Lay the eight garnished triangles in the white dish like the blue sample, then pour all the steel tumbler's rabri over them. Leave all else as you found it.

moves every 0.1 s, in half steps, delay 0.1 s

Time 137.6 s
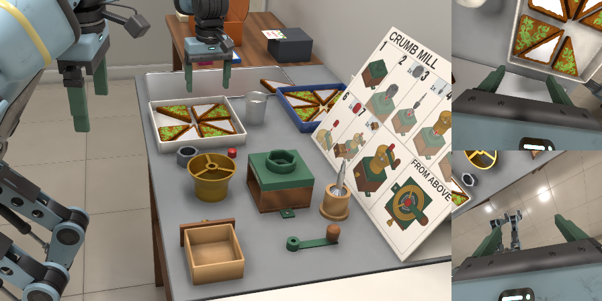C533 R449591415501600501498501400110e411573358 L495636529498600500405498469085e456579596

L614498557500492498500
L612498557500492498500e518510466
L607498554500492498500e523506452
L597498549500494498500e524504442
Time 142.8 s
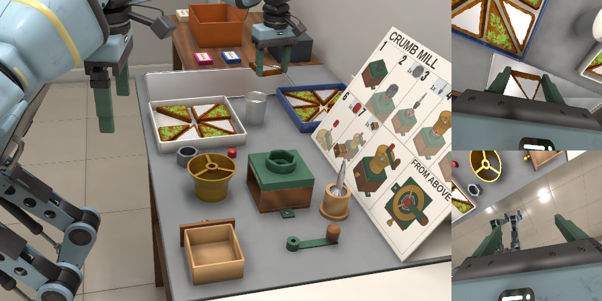C533 R458591414501600501498501400110e420573358 L532632543500600500407500462063e469580586

L406492439500506502500e487486523
L407494435498506502500e490488515
L405496433498506502500e496488504
L407496431500506502500
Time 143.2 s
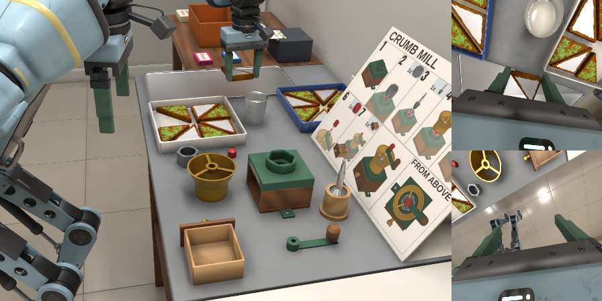C533 R458591414500600501498501400110e420574358 L511630530500600500406500466063e466577592

L409496428500508502500
L414496424500508500500
L416502422500506500500e512488461
L418512425500506502500e513486451
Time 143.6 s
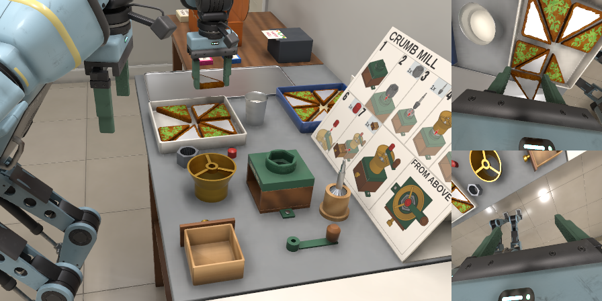C533 R458591414501600501498501400110e420573358 L492629515500600500404500471063e467574589

L423518429500506502500
L431520434500506500500
L447518448498504500500
L464514464
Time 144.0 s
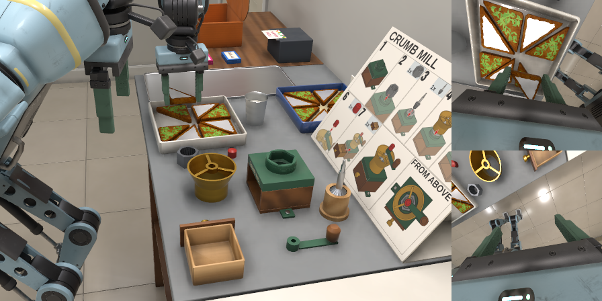C533 R458591414501600501498501400110e420573358 L476633500500600501403500475063e470572578

L484508482500502502500
L494502495
L500500500
hold
L500502500
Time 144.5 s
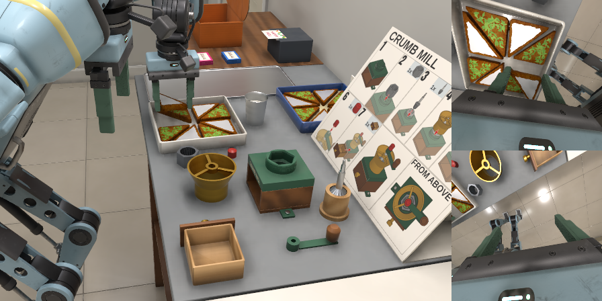C533 R458591414501600501498501400110e420573358 L473634496499600500403499476063e471573574

L502518502
L502536502498500498500
L502546502
L502546502e504518498
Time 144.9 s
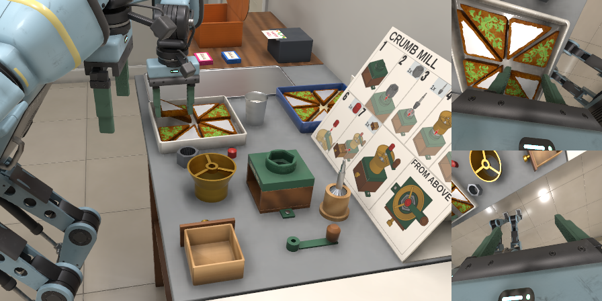C533 R458591414501600501498501400110e420574358 L473639497500600499403500476063e471575574

L500532500
L500520500
hold
hold
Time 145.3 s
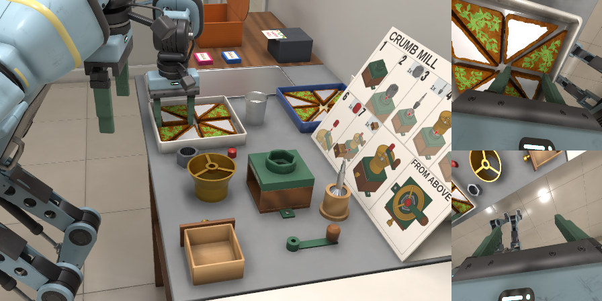C533 R458591414501600501498501400110e420574358 L473646497500600499403500476063e472579574

hold
L500500500500500500512
hold
hold
hold
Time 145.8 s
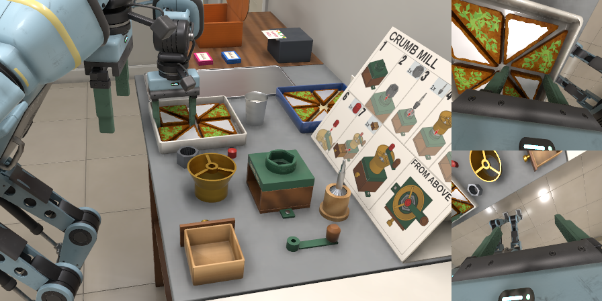C533 R458591414501600501498501400110e420574358 L473646497500600499403500476074e472579574

L498492500
L498476500
L498458498
L498450498
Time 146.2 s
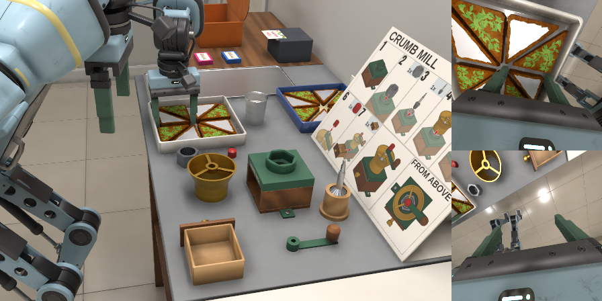C533 R458591414500600501498501400110e420574358 L473644497500600499403500476075e472578574

L498446500
L500444502
L506456503506506503515e493470491
L515478506514518504500e498480480
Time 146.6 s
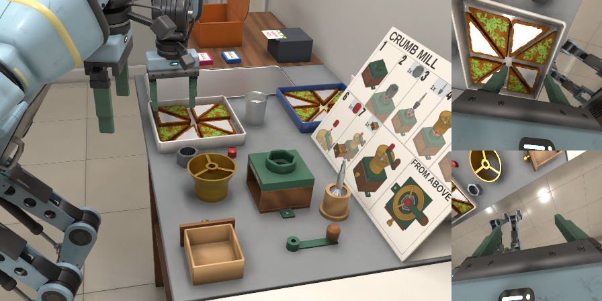C533 R458591414501600501498501400110e420574358 L473632497500600499403500477075e471573574

L531494507524536503500
L549500513536552502500
L561500515545564497500
L569496516549572489500e496478431
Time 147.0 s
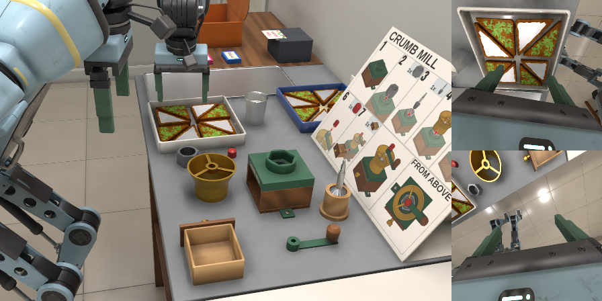C533 R458591414501600501498501400110e420573358 L479630499500599516400500501090e471570567

L577494517550576483500e483454434
L581492515547576477500e480452447
L579490511542574470500
L576492506536572466500
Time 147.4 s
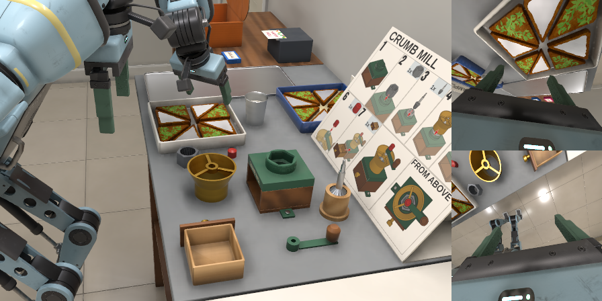C533 R458591414501600501498501400110e420573358 L495629502527586543415500553090e469563553

L564492501528562469500
L548494499519544476500e499496510
L530496499510528485500
L512500499503512492500
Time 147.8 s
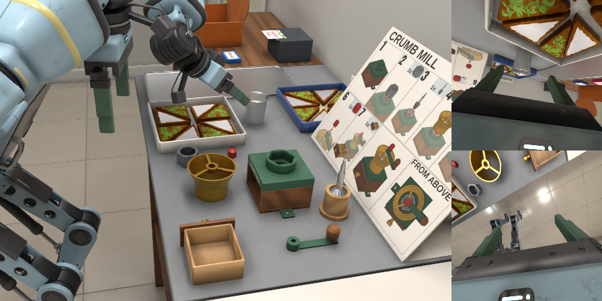C533 R458591414501600501498501400110e420573358 L509627503562568539447500585090e467560553

hold
L498500500500500500500
hold
L500500500
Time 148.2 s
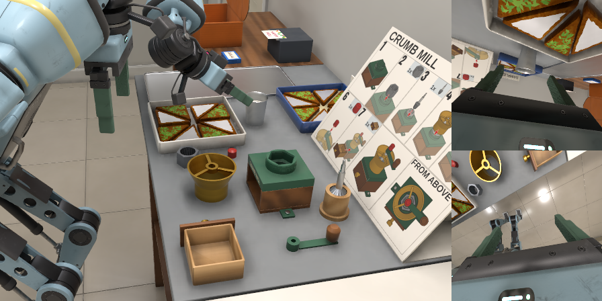C533 R458591414501600501498501400110e420573358 L510627503567565537452500588090e467560553

L508506505
L523520511
L536534520
L546542525
